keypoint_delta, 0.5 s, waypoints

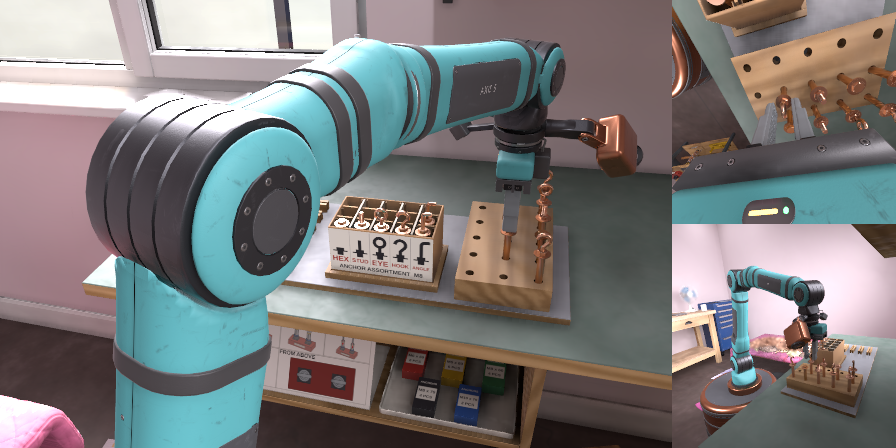R 233 487 777, 0 100 0, 30 0 95, 22. Base. Camera 613, -3 53 85, 100 6 0

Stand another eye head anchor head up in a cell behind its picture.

R500496500507499520494499479 B500500500
